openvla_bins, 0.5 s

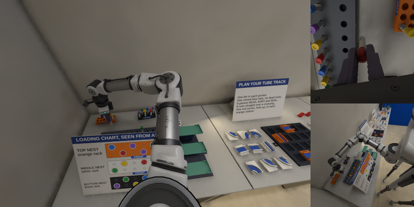R -288 93 674, -1 75 66, -37 -62 69, 15. Base. Camera 1465, 0 -74 -67

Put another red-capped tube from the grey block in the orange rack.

58 108 173 126 152 149 25 128 128 128
